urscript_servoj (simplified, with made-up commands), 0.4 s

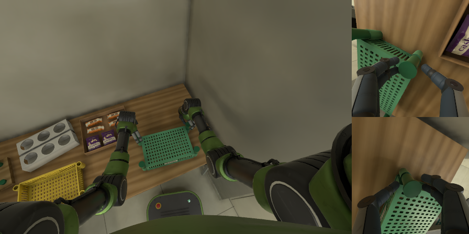R joints -7 17 63 14 -60 143, 566 -157 99, -21 -17 -96, -75 -60 27, 46, tips 0 -32 145, 12 30 146, -12 31 147. L joints -6 11 72 -12 -65 -146, 522 173 100, -29 -13 -95, 86 40 -32, 46, tips 0 32 145, 12 -31 146, -12 -31 147. Torso joints 831. Base. Camera 101 -10 1021, 50 -7 -86, -14 -99 0
right: servoj([-0.1238, 0.3033, 1.1049, 0.2519, -1.0484, 2.5022])
right: rq_move(163)
right: set_thumb([0.000, -0.032, 0.145])
right: set_index([0.012, 0.030, 0.146])
right: set_middle([-0.012, 0.031, 0.147])
left: servoj([-0.1064, 0.1944, 1.2588, -0.2118, -1.1319, -2.5472])
left: rq_move(163)
left: set_thumb([0.000, 0.032, 0.145])
left: set_index([0.012, -0.031, 0.146])
left: set_middle([-0.012, -0.031, 0.147])
set_torso([0.831])
set_base([0.000, 0.000, 0.0000])

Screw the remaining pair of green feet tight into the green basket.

right: servoj([-0.1148, 0.3266, 1.0714, 0.4382, -1.4371, 1.4500])
right: set_thumb([0.000, -0.032, 0.146])
right: set_index([0.012, 0.031, 0.146])
right: set_middle([-0.012, 0.032, 0.146])
left: servoj([-0.0976, 0.1815, 1.2771, -0.3821, -1.4745, -1.5193])
left: set_thumb([0.000, 0.031, 0.145])
left: set_middle([-0.012, -0.031, 0.146])
set_base([0.000, 0.000, -0.0001])
